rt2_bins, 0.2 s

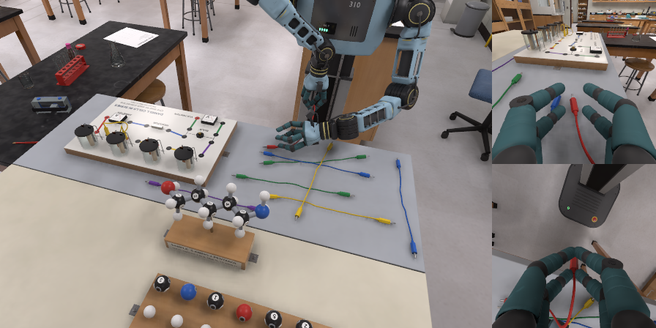R 243 -32 927, -3 -1 -100, -38 92 1, 0, tips 19 -4 131, 19 6 132, -19 8 132, -19 -8 132. L 444 -103 905, 16 -94 -31, -99 -17 0, 24, tips 19 20 131, 19 -20 131, -19 -20 131, -19 20 131. Base. Camera 1265 20 1585, -68 -21 -70, -30 95 2

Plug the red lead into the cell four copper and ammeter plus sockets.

0 128 128 128 128 128 128 254 128 128 128 128 128 128 128 128 128 128 128 128 127 121 121 127 127 151 221 128 125 128 128 132 128 128 131 128 128 124 128 128 128 128
